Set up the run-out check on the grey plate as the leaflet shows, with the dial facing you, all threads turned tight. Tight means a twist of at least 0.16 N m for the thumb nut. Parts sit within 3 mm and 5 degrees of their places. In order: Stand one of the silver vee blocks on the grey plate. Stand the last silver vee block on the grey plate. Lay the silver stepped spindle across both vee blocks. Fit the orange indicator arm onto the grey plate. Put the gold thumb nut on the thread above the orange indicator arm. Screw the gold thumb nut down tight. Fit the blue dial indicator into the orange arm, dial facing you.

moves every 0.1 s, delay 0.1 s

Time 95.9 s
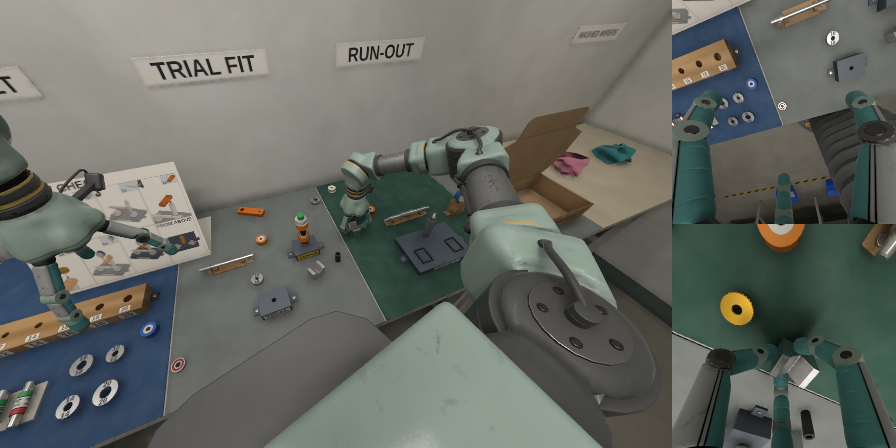C547 R515648385500600500536500407026t500484643i522508645m478508645e569558351 L408581299500600500583500556142t500582647i571459647m429459647e371529240

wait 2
Rm502500500
hold
Rt500489501i505505501m495505501
Rt500485503i507508502m494508502
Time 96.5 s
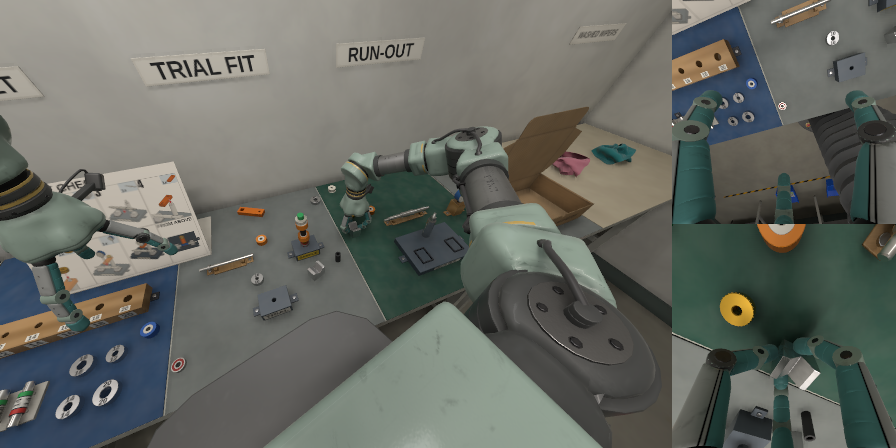C547 R515648385500600500536500407026t500484643i522508645m478508645e568558351 L408581299500600500583500556142t500582647i571459647m429459647e371529240

Rt500486503i507508502m493509502
Rt500493502i503504501m497504501
R500498498i500501500m500501500
R501497495
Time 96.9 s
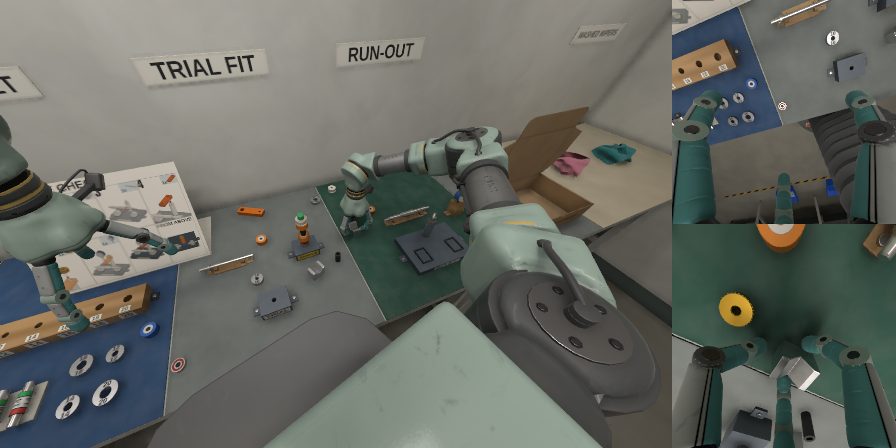C547 R515649385500600500536500407048t500469646i528516647m472516647e568558351 L408581299500600500583500556142t500582647i571459647m429459647e371529240

R502496493501499500500
R502495492
R502496493500498500500
hold
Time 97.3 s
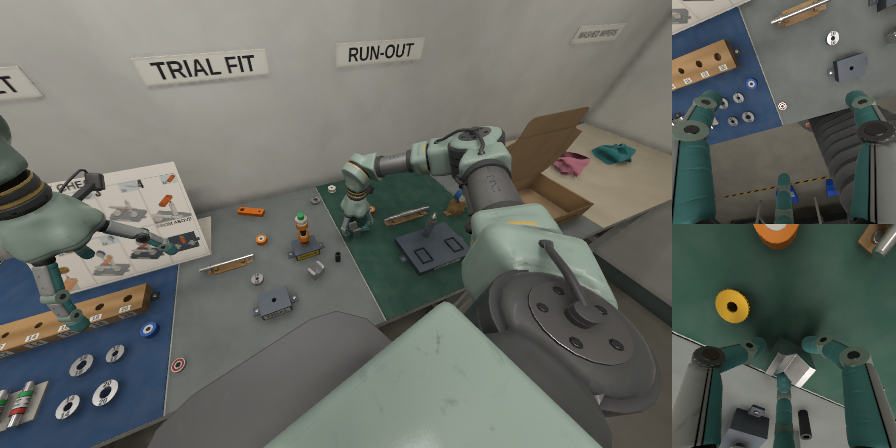C547 R515648384500600501537501407047t500469646i528516647m473516647e570558350 L408581299500600500583500556142t500582647i571459647m429459647e371529240

hold
hold
hold
Rt500507501i492496500m508495500
Rt500511501i490494500m510494500
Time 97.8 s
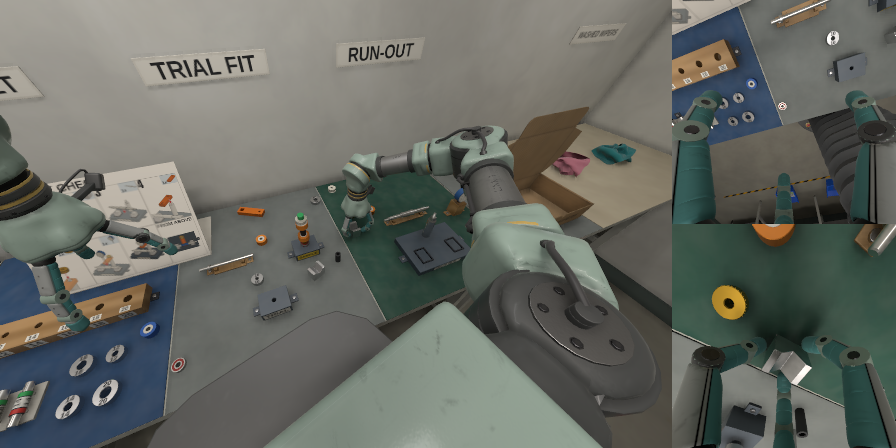C547 R515648383500600500538500408047t500469646i527516647m473516647e570558350 L408581299500600500583500556142t500582647i571459647m429459647e371529240

Rt500503499i495498498m505497498
Rt500514494i482490491m518490491
Rt500524487i470483480m530483480
Rt500532481i462479471m538479470
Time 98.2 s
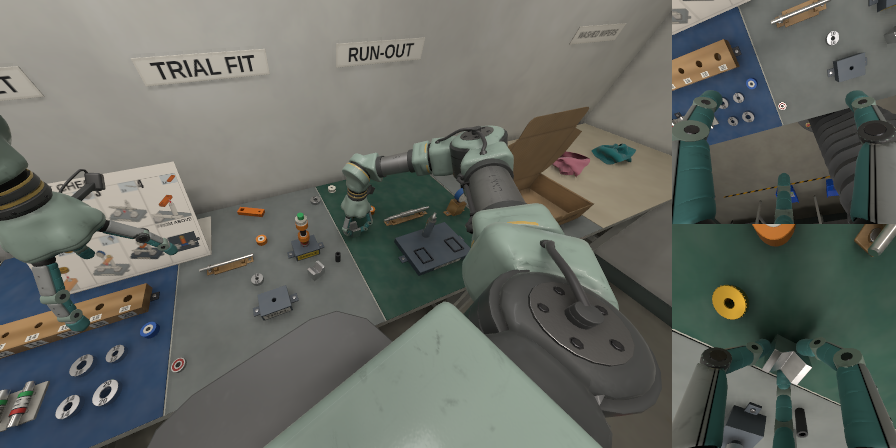C547 R515648383500600500538500408031t500476646i520511645m479511646e570558350 L408581299500600500583500556142t500582647i571459647m429459647e371529240

R500493499i462480471m538480470
R500487499
R503475495t500525485i462482471
R508463490i462482470m539482470e515480496
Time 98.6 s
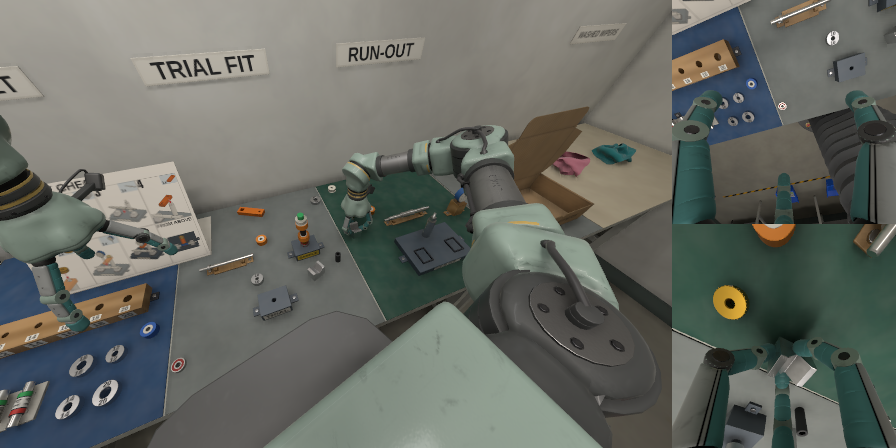C547 R516646383500600500538500408024t500482643i519509645m480509645e571556350 L408581299500600500583500556142t500582647i571459647m429459647e371529240

R521457478500501501500e531477488
R536463463500501502500
R551472452500500503500
R562481449500500503500
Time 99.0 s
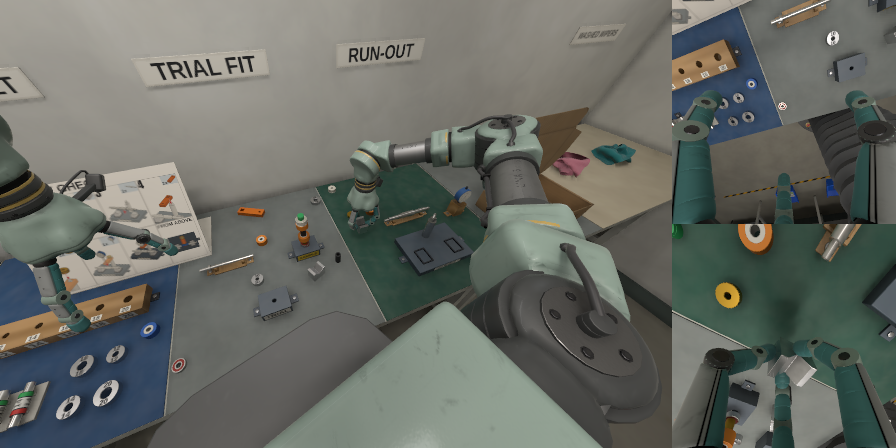C547 R524634375498600500537501407024t500482643i519509645m480509645e588550343 L408581299500600500583500556142t500582647i571459647m429459647e371530240

R568485455500500503500t500523487i461482470m540483470
R572489461500500503500
R574492469500500503500e562518433
R577495475499500504500e554522429
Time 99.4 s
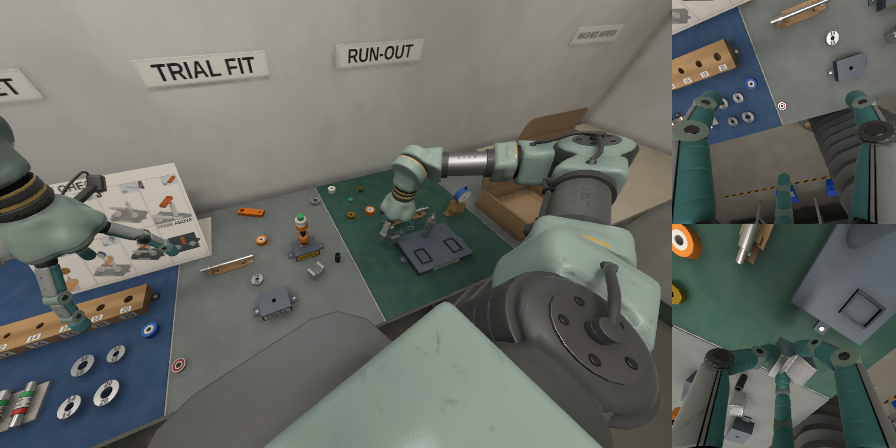C547 R547630360494600501537503407024t500482643i519509645m480509645e612554322 L408581299500600500583500556142t500582647i571459647m429459647e370530240

R579497481499501504500i460483469m540483469e545524429
R581498487499501504500
R578498500500500503500
R574498518500500502500
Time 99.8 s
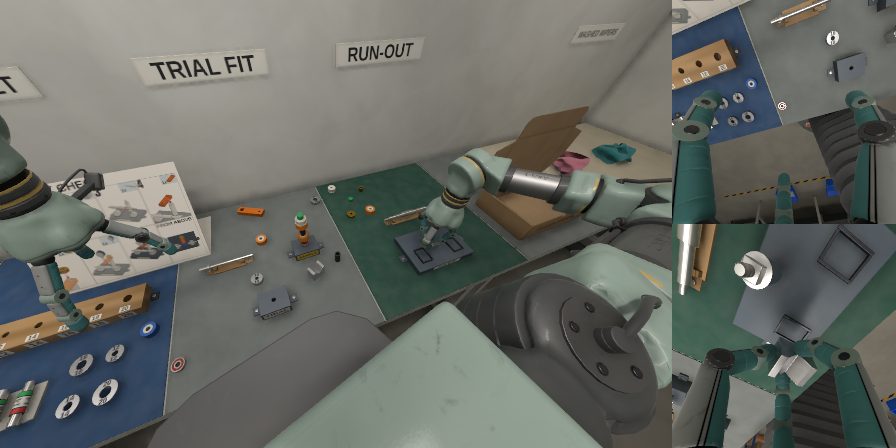C547 R574629354489599500536505407024t500483643i519509645m480509645e626560298 L408580299500600500583500556142t500582647i571459647m429459647e370530240

R560503530e500500500
R543515533500500501500t500521488i460483468m541483468e494500515
R525523525
R512523514
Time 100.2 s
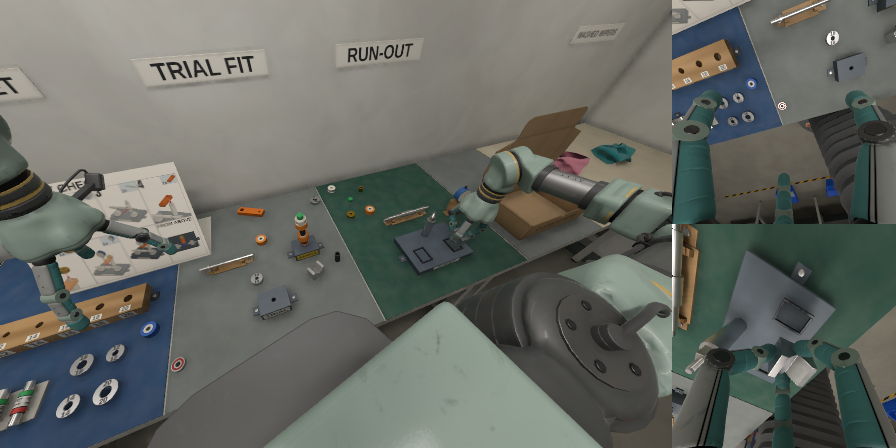C547 R594632364486599500536505407024t500483643i519509645m481509645e625560299 L408580300500600500583500556142t500582647i571459647m429459647e370530240

R504516504
hold
hold
Rt500520489i459483467m542484467
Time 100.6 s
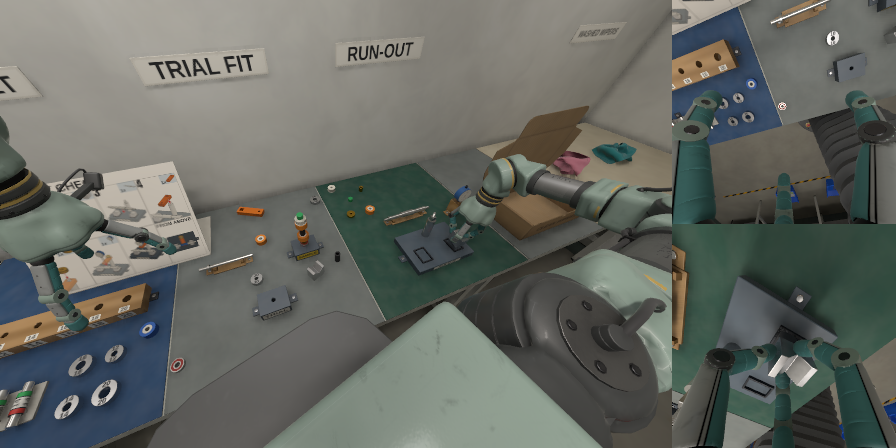C547 R596638366486599500536505407024t500483643i519509645m481509645e625560301 L408580299500600500583500556142t500582647i571459647m429459647e370529240

hold
hold
hold
hold
R499497499
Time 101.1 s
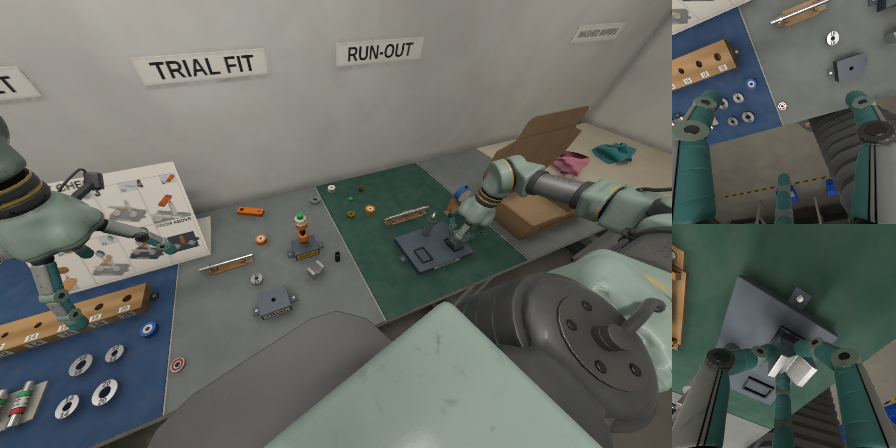C547 R596638366486599500536505407024t500482643i519509645m481510645e625560301 L408580299500600500583500556142t500582647i571459647m429459647e370529240

Rt500519490i458484467m542484466
hold
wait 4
Rt500518491i458485467m542485466
hold
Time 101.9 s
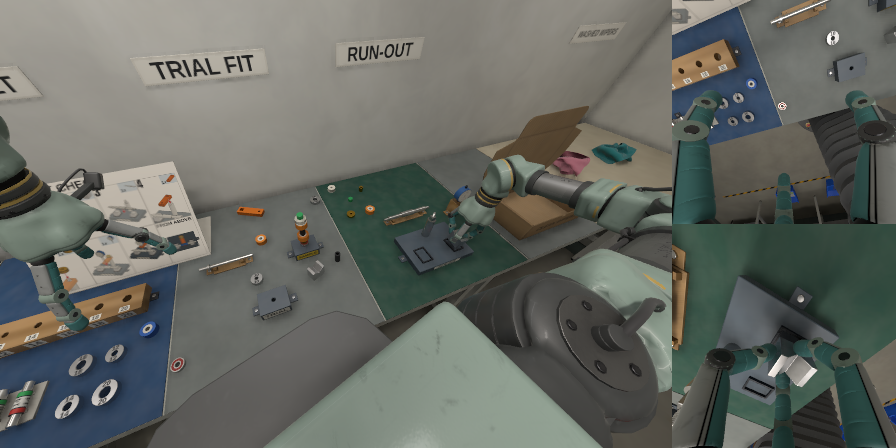C547 R596638366486599500536505407024t500482644i519510645m481510645e625560301 L408580299500600500583500556142t500582647i571459647m429459647e370529240

hold
R500500500498499498500
R500503501496498497500
R499505501
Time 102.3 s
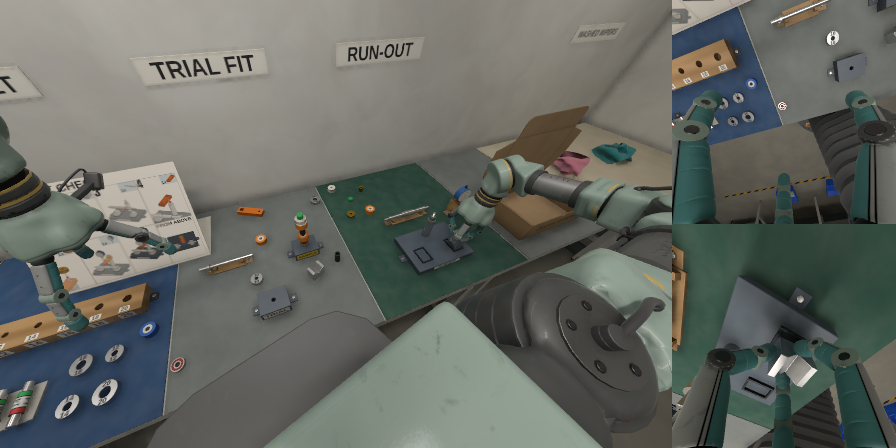C547 R596639367488599498537503407024t500482644i519510645m481510645e624559303 L408580299500600500583500556142t500582647i571459647m429459647e370529240

R500503500497499499500t500517491m542486467
R502501498499500500500
R503499497499500499500
R501500498499500494500t500516492i458486468
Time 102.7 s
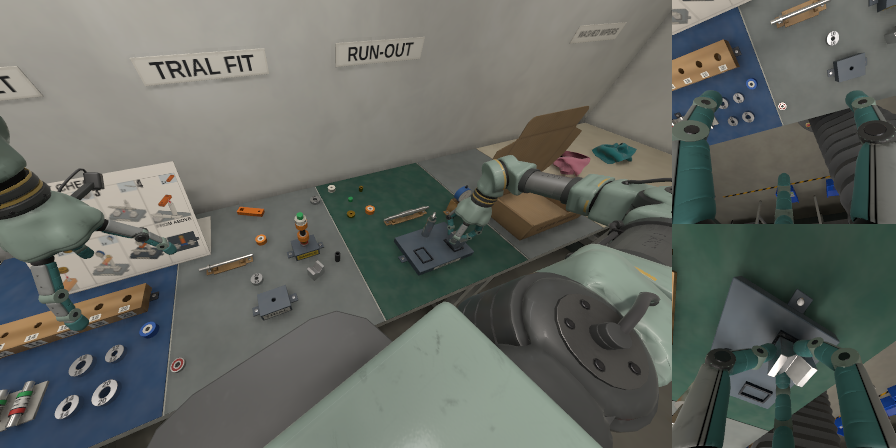C547 R597641367489599496538500407025t500482644i519510645m480510645e623559305 L408580299500600500583500556142t500582647i571459647m429459647e370529240

R498501499498500488500i458485467m542487468
R496502500498500487500
R496503500498500490500
hold
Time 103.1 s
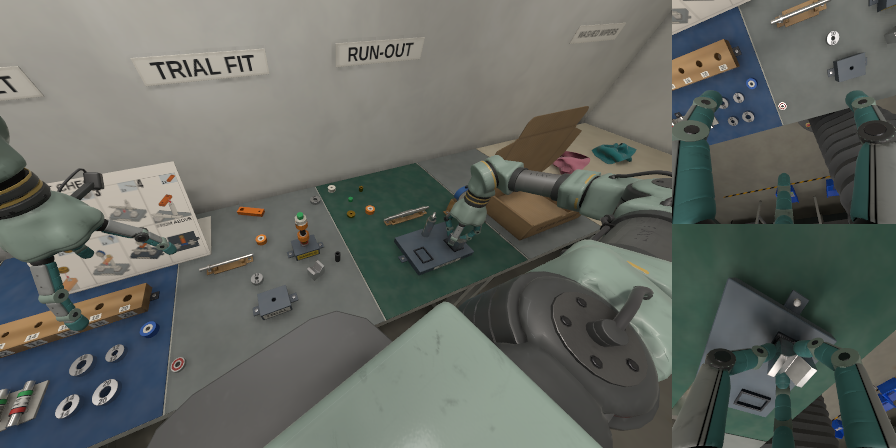C547 R596642367502600493537493408025t500482644i519510645m480510645e621557310 L408580299500600500583500556142t500582647i571459647m429459647e371529240

R499499499499500498500t500515492i459486468
hold
hold
hold
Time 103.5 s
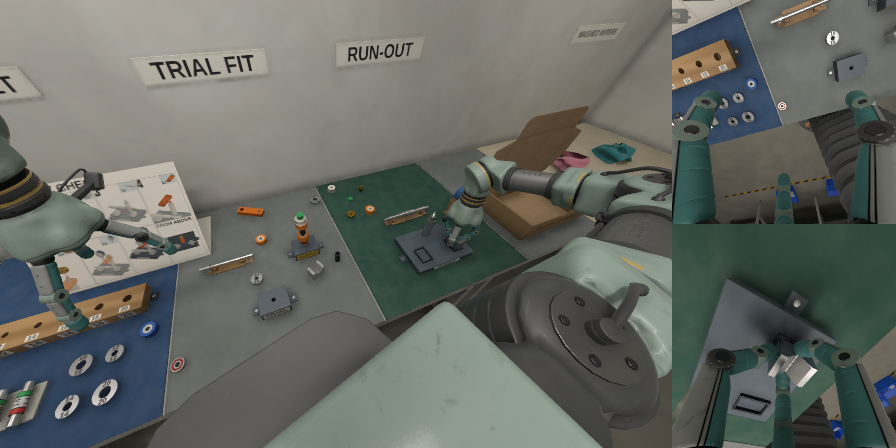C547 R596642367503600492537492408025t500482644i519510645m480510645e620557311 L408580299500600500583500556142t500582647i571459647m429459647e370529240

R500498499t500511495i466485476m535487476
Rt500504499i487496495m513496495
R500497499t500499500i500501500m500501500
R500496499t500498500i501501500m499501500
R500491499t500497500i502502500m498502500
R500484498t500496500i502502500m498502500
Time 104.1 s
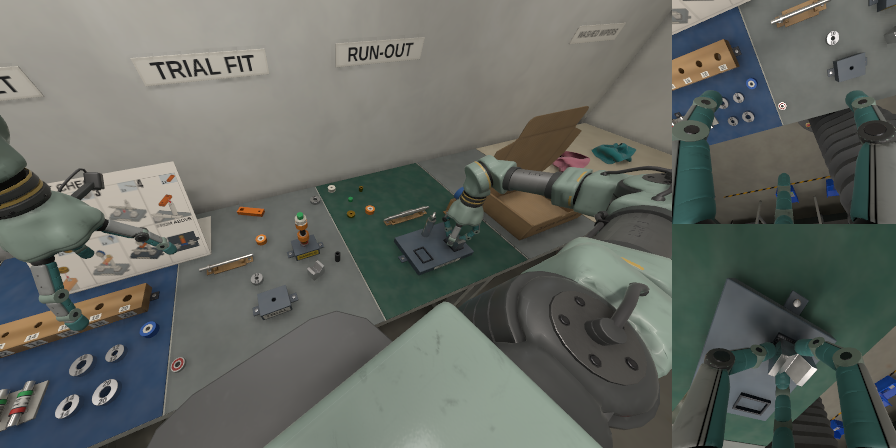C547 R596642367503600492537492408030t500480645i522511646m478511646e620557311 L408580299500600500583500556142t500582647i571459647m429459647e370529240

R499472495t500487501i510507500m490507500
R496463490501502500500t500487501m490507500
R488464473501505500500t500489502i508505501m493505501e512503477
R479472456501509499500t500494501e514506471
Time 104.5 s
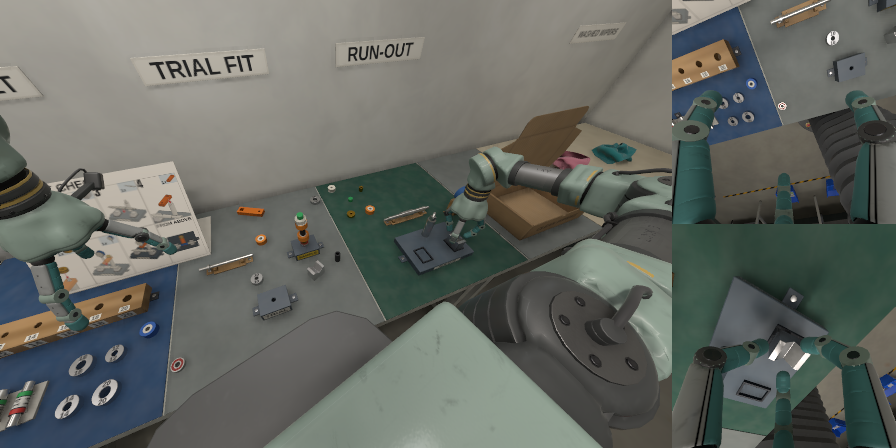C547 R595633365503600493536492407052t500468646i530517646m469517646e623557306 L408580299500600500583500556142t500582647i571459647m429459647e370529240

R464484447501513499500e511509475
R451491449501517499500e505508488
R438496458501520500500e496505508
R432497467501522500500e488498526
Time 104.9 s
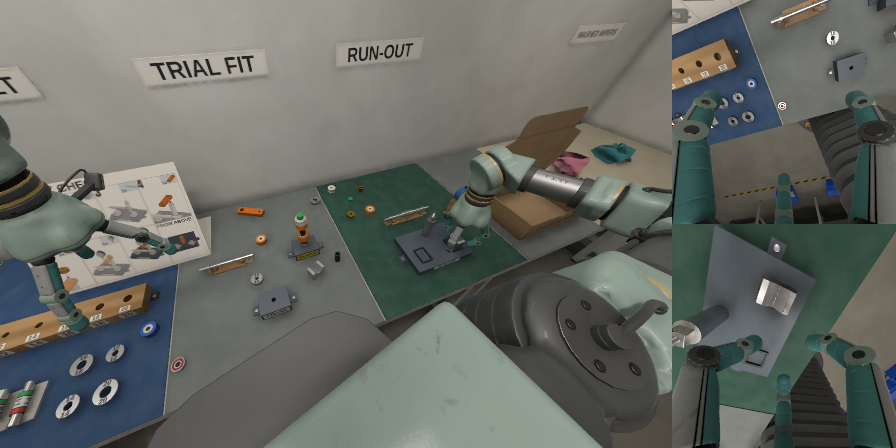C547 R582628349503600494521494402057t500463646i532518647m468518647e625560300 L408580300500600500583500556142t500582647i571459647m429459647e370530240

R427498474501522500500e479492542
R426499478502523500500m500501500
R426499480502523500500
R426498481502523500500
